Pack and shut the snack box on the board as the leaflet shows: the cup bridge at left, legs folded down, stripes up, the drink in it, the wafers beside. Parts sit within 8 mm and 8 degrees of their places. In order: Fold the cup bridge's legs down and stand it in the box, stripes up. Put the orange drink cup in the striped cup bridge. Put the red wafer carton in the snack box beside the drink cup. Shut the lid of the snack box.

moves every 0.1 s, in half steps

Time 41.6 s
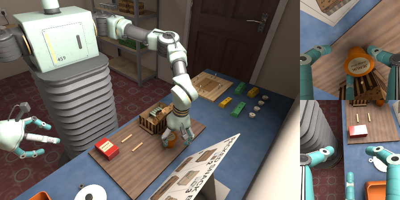C537 R415615351549574546531534411074t500455647i538522646m462523647e317566340 L525647380494600503420497441079t500546647i544475647m459477647e519570447

Lt500493500m508504500
Lt500496500m507504501
Lt500496499m507504500
Lt500495499m507505500
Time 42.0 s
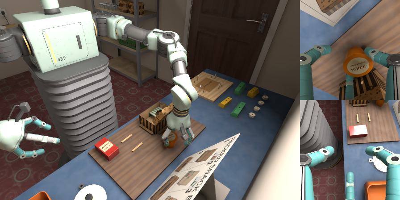C537 R415615351549574546531534411074t500455647i538522646m462523647e317566340 L526648380494600503420497441073t500542647i544475647m465478647e519570447

Lt500494498m506506499
hold
Lt500494499
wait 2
L500492503
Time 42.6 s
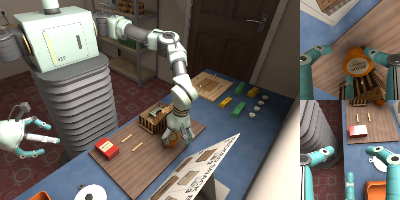C537 R415615351549574546531534411074t500455647i538522646m462523647e317566340 L526648380494600503420497441072t500541646i544475647m466478648e519570447

L502488501
L507476498
L514460496500498500500
L525438492500492500500
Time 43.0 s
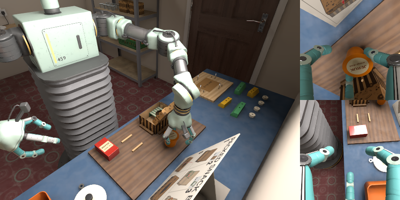C537 R415615351549574546531534411074t500455647i538522646m462523647e317566340 L527644379494600503420497440072t500541646i544475647m466478648e519569446

L535412490500482500500
L541388495500464500500
L540370502500448497500
L527360520500434497500
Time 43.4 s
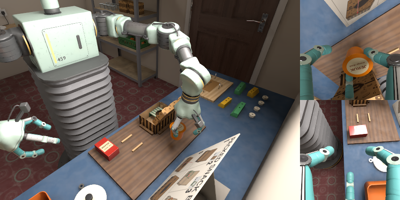C537 R415615351549574546531534411074t500455647i538522646m462523647e317566340 L533628378494600502432497426072t500541646i544475647m466478648e519561445

L514358540500424497500
L492366563500420497500
L474378585500416497500
L456398603498416499500
